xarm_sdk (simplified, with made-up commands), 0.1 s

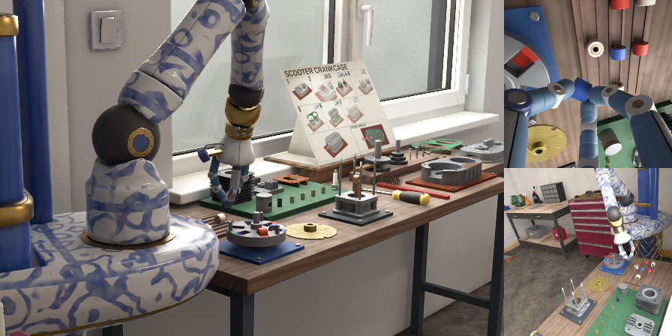R 393 332 94, -5 27 -96, 24 94 25, 12, tips 0 -24 147, 7 5 146, -7 5 146. Base. Camera -354 -1316 567, 43 88 -22, 90 -44 1
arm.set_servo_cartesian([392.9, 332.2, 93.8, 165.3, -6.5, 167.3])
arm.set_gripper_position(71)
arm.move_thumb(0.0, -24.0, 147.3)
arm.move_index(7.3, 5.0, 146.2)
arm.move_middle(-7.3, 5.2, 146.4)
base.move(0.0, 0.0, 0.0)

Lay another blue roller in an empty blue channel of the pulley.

arm.set_servo_cartesian([389.5, 309.3, 95.3, 166.8, -2.1, 175.2])
arm.set_gripper_position(0)
arm.move_thumb(0.0, -12.7, 142.7)
arm.move_index(1.2, -2.2, 141.8)
arm.move_middle(-1.8, -1.1, 142.9)
base.move(-0.2, 0.0, 0.0)
